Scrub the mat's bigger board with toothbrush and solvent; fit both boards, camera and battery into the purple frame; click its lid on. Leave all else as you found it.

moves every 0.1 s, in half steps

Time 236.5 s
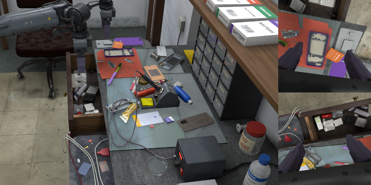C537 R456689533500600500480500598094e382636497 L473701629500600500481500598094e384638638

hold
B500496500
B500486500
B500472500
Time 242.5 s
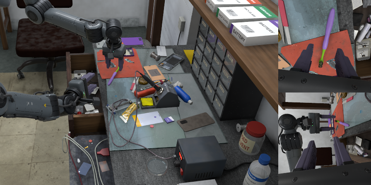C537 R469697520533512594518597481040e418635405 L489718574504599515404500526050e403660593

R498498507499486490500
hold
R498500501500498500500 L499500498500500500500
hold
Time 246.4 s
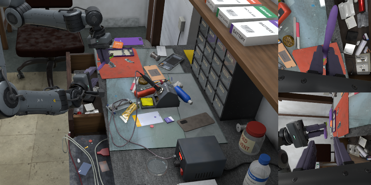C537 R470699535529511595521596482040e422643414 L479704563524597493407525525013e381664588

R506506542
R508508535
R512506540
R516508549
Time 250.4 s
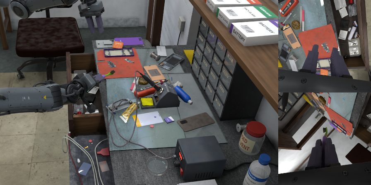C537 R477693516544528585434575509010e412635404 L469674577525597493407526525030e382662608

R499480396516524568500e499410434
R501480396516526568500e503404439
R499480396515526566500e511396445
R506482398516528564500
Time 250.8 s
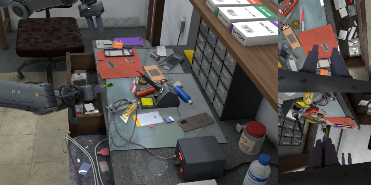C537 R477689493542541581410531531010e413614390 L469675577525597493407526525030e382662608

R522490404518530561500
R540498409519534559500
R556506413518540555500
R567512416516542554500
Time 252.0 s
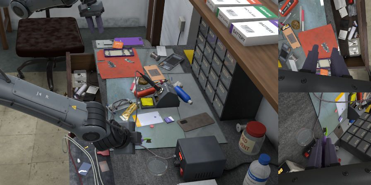C537 R517695435540569561500433575010e423605389 L469675577525597493407526525030e382662608

R561514422514540548500
R551510437512532540500
R534506459508522529500
R517504479503512518500
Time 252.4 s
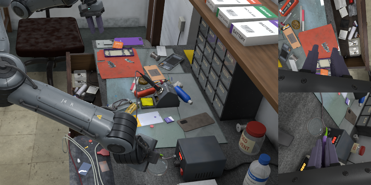C537 R527697423533573559534432565010e436613397 L469674577525597493407526525030e383662608

R506504492
R501502498
hold
hold
R499506504
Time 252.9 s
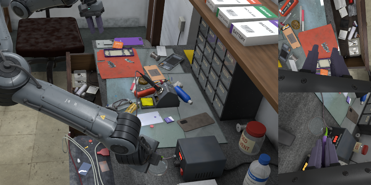C537 R527697422533574559536433565010e438613398 L469674577525597493407526525030e382662608

R496516509498500501500
R496534514
R496546514499500502500
R498542509
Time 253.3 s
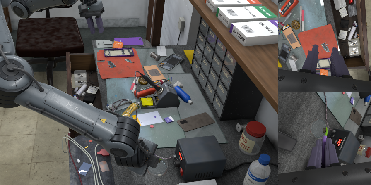C537 R526704425532575558536434566010e439616401 L469675577525597493407526525030e382662608

R498532501498500501500
R498518492
R495508491
R497504497
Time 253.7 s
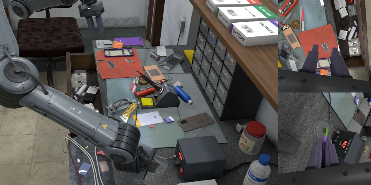C537 R526708424532575558536434565010e441618403 L469674577525597493407526525030e382662608

R501502502
R502494506
R503484510
R502464506
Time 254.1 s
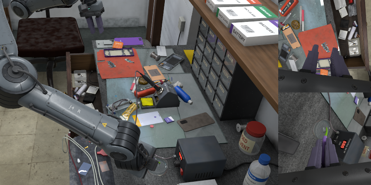C537 R526706426532576557537435566010e440618402 L469675577525597493407526525030e382662608

R496446507
R478446525504500499500
R461456553505500496500
R444468579507500496500
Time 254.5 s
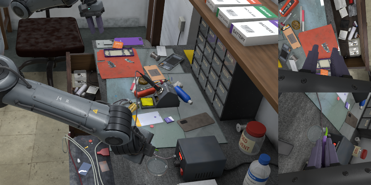C537 R522696431533575558536433565010e430612394 L469674577525597493407526525030e383662608

R432476597511500495500
R428480604511500495500
R425482609511500495500e457470479
R424482610512500492500
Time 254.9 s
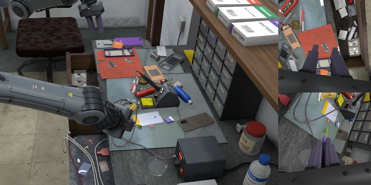C537 R506691454535569563534428560010e419606388 L469674577525597493407526525030e382662608

R423482608512500492500
R423482608511500495500
R425482607511500495500
R427482609511500495500
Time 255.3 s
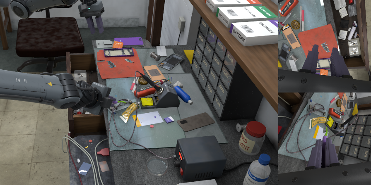C537 R489687478539562568530421554010e411607387 L469675577525597493407526525030e382662608

R427486609509500495500
R439496612509500495500e463574530
R454510615510500493500e464596550
R472526619510500493500
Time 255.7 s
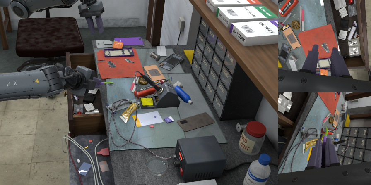C537 R476686502542555572527416548010e403624395 L469674577525597493407526525030e382662608

R484538623511500495500
R489542626511500495500
R491542626511502495500
R489544622509502495500
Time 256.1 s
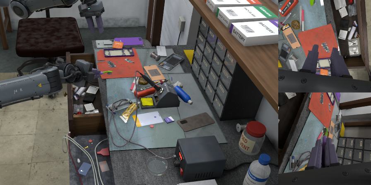C537 R473695530544547576524412540010e398647416 L469674577525597493407525525030e382662608

R489544622508500493500
R491544621510500493500e502554606
R491544621511502495500e505544605
R492544617509502495500
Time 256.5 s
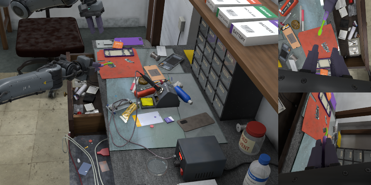C537 R471704558547538580519408533010e397660440 L469675577525597493407526525030e382662608

R492542609507500496500
R492532581505500496500
R496520549503500497500
R497512520
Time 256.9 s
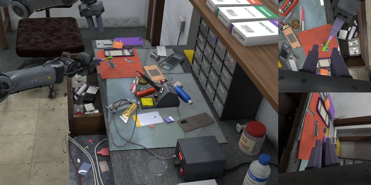C537 R469711577548533581516406529010e399664458 L469674578525597493407526525030e382662608

hold
hold
hold
hold
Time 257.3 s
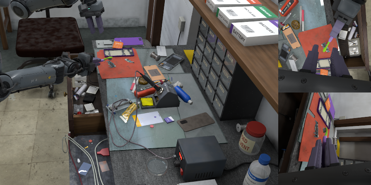C537 R469711577548533581516406529010e399664459 L469674577525597493407526525030e382662608

hold
hold
R501502498
hold
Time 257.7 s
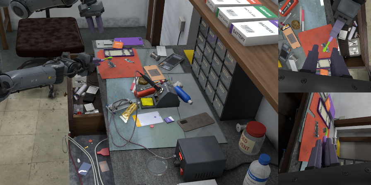C537 R469711577548533581516406529010e399664459 L469674577525597493407526525030e382662608

hold
hold
R500506500502500499500
R498516501
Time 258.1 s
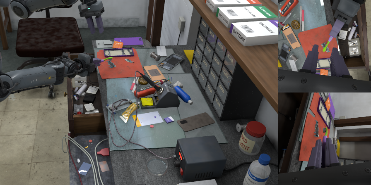C537 R469712577548533581516405528010e399664459 L469674577525597493407526525030e382662608

R498528501504502499500
R498534501
R500530500503500497500
R501520502
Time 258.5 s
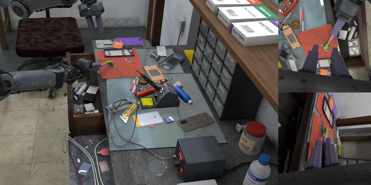C537 R469718577549530582515405526010e399664461 L469675577525597493407526525030e382662608

R500514515
R498512523
R498510507
R496510480
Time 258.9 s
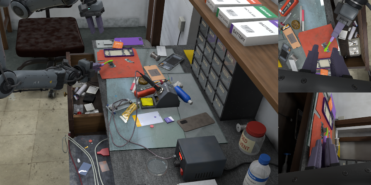C537 R469720580550527582514404523010e400664464 L469674578525597493407526525030e382662608

R497508461
R499508461
R499508488
R499506519
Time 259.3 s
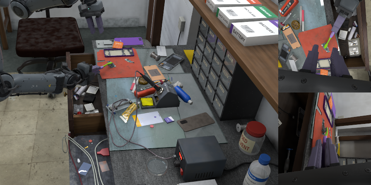C537 R469720574549526583513404523010e400664460 L469675577525597493407526525030e382662608

R499506534
R500506535
R500506508e511500501
R498506480
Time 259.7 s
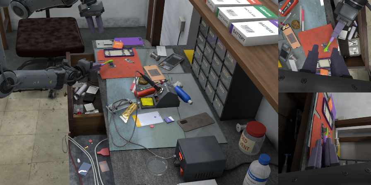C537 R469720580550527583514404523010e400664465 L469674578525597493407526525030e382662608

R499508461
R499508461
R499506488
R499506517
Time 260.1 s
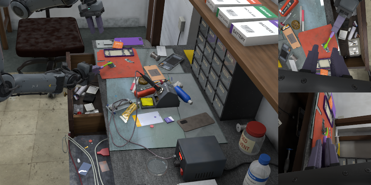C537 R469720574549527583513404523010e400664460 L469674577525597493407526525030e382662608

R499506534
R498506536
R499506511
R500506479
